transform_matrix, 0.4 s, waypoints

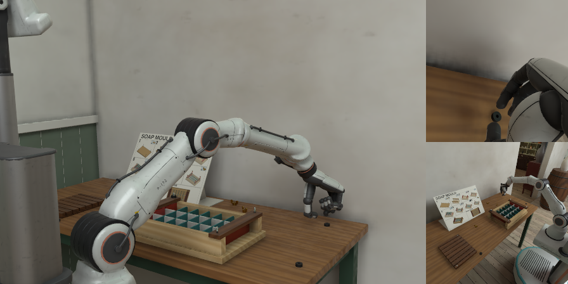R 856 -233 29, 0 0 -100, 86 -50 0, 15, tips 25 41 155, 25 92 156, 9 62 105, -14 57 93, -30 56 84. Base. Camera -652 -774 558, 83 54 -16, 54 -84 -2
matrix: 0.504 0.864 0.005 0.856 0.864 -0.504 0.004 -0.233 0.006 0.002 -1.000 0.029; gripper: 0.015; thumb: 0.025 0.041 0.155; index: 0.025 0.092 0.156; middle: 0.009 0.062 0.105; ring: -0.014 0.057 0.093; little: -0.030 0.056 0.084
base: 0.000 0.000 0.000

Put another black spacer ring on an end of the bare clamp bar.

matrix: 0.527 0.849 0.017 0.865 0.850 -0.527 -0.013 -0.254 -0.002 0.022 -1.000 0.013; thumb: 0.025 0.042 0.155; ring: -0.014 0.058 0.093
